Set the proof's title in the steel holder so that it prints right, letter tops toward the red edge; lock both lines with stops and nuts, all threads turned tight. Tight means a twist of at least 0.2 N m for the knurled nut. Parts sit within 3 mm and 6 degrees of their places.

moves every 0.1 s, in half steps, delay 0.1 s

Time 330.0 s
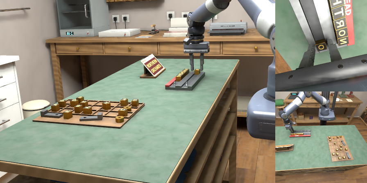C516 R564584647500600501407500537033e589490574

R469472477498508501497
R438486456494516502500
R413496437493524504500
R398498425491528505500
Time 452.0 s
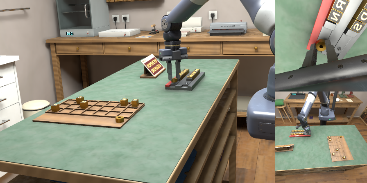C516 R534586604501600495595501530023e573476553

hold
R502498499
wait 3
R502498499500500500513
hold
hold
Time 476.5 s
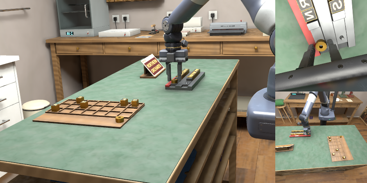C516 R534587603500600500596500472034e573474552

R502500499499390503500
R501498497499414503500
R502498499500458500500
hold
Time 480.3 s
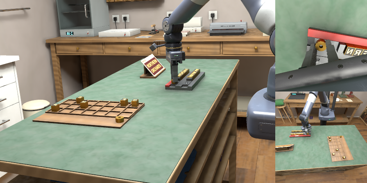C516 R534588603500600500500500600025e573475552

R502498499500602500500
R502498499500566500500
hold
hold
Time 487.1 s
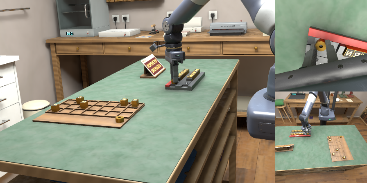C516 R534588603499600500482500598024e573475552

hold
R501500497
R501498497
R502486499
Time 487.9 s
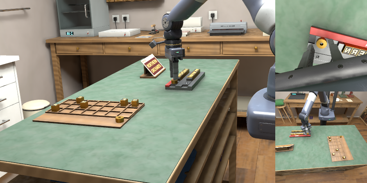C516 R533582602499600500480500598037e574471549

R459494417500444500500
R446498392500428500500
R439498379500418500500
R439498377498416501500
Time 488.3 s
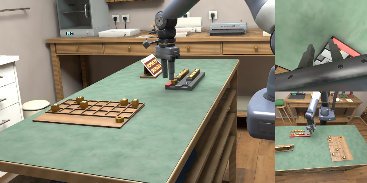C516 R525581586500600500445500584037e571468541

R439498377498416501500
R439500377498416501500
R439500377498416501500
R436498376498416501500
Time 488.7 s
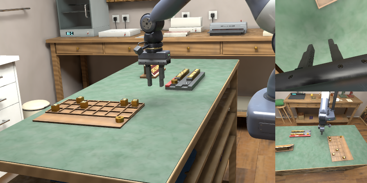C516 R511581559500600500406500534037e564466528

R436498376498414501500
R435500374498414501500
R439500379498416501500
R441500383499420503500
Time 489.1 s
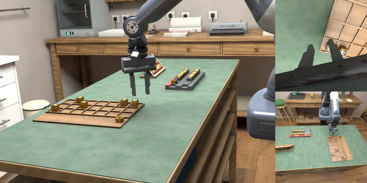C516 R495581529501600500407501463037e555468512

R447502396499428503500
R458506415498442501500
R472510442498460501500
R484510467498476501500
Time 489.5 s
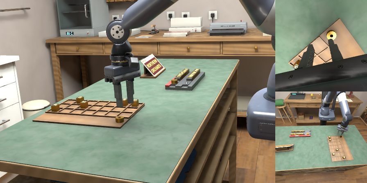C516 R485582509500600500433500426037e551471504

R493508486500488500500
hold
hold
hold
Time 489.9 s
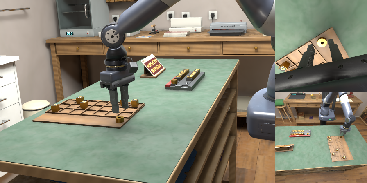C516 R483584504501600500442501418037e548473502

R503498501
hold
R503498503
hold
hold
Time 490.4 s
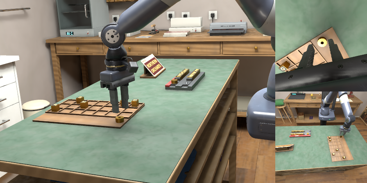C516 R483584505500600500442500418037e549473502

hold
R501504502
R498510501
R496518501499502503500
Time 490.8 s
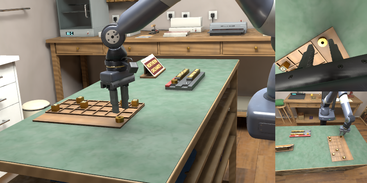C516 R483585505500600500442500418037e548473502

R498524501
R501524502
R501518502
R503510501
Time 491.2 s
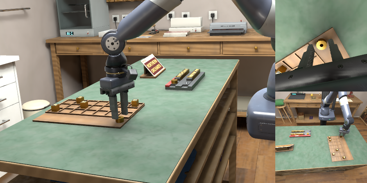C516 R482590505500600500441499419037e546476502

R503506501
hold
hold
R502498499500500500463
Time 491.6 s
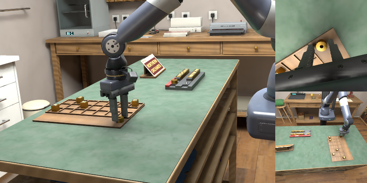C516 R482591505500600500441500419037e545477502

hold
hold
R503498501
hold
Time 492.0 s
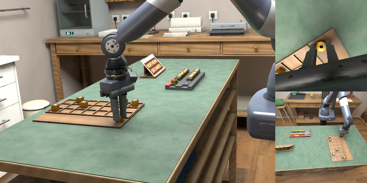C516 R482591505500600500441500419024e545477502

hold
R503482501
R503466501
R506450504500498500500
R508442512500492500500
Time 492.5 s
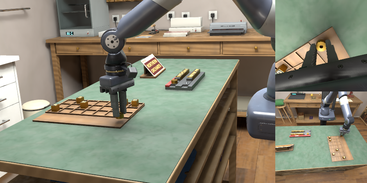C516 R482587505500600500442500419024e546475502

R525458536500478500500
R544480561500460500500
R561494585500444500500
R571498602500432500500
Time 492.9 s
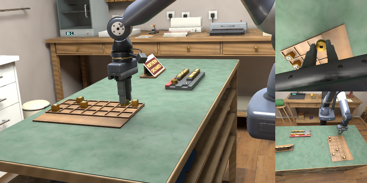C516 R488579514500600500461500408024e553469505

R575500607500428500500
R575498607500428500500
R578498609500426500500
R576500609500426500500
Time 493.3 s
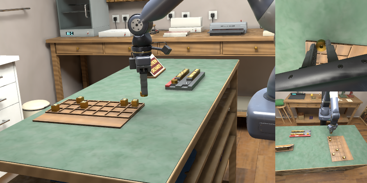C516 R506580540499600499519499402024e563463519

R576500609500426500500
R574498604502428499500
R574498605503428501500
R575500607501428502500
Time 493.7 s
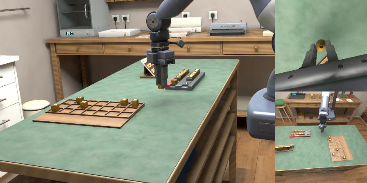C516 R520580561500600499563500422024e569462527

R573500608500426500500
R572500604502428499500
R568500599502432499500
R563500590500438500500
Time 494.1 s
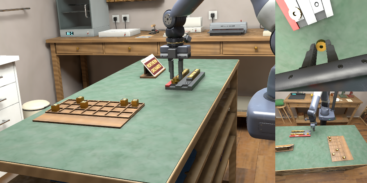C516 R536580584500600499594500465024e576463538

R548504570500452500500
R534508550503464501500
R521508529503478501500
R511506513500490500500
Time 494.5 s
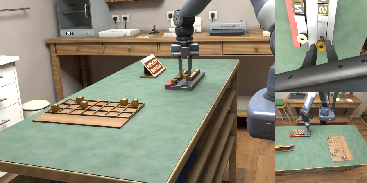C516 R546581598499600500600501498024e581466546

hold
hold
hold
hold
hold
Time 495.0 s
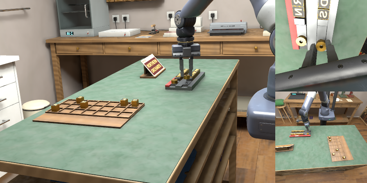C516 R546582599500600499600500500024e581467548

R499498498
R499498496
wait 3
R503502501
R503504501502500499500
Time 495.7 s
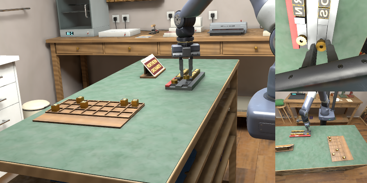C516 R546582599500600499600500500024e581467548

R501508502
R500512500
R502512499
R502510499
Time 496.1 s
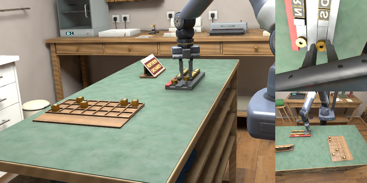C516 R546584599500600500600500500024e580468548

R502508499
R501506497
hold
hold
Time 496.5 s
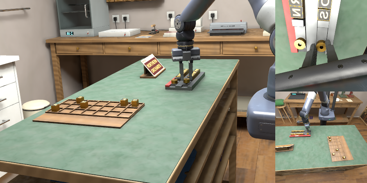C516 R546586599500600500600500500024e580469549

R501500497500544500500
R501500497500586500500
R499500498500604500500
R499500498500606500500
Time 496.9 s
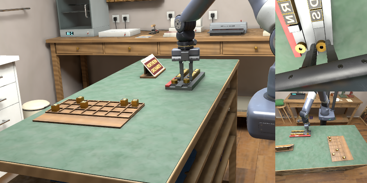C516 R546586599500600500595500470024e580469549

R497500499500606500500
R497500499500604500500
R496500501500606500500
R496500501500606500500
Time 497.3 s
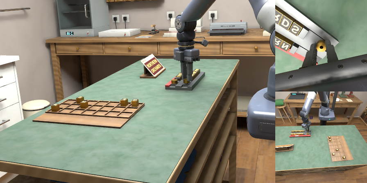C516 R547586599500600500538500408024e580468549

R494500502502606499500
R495500504502606499500
R495500504503606501500
R496500506503604501500
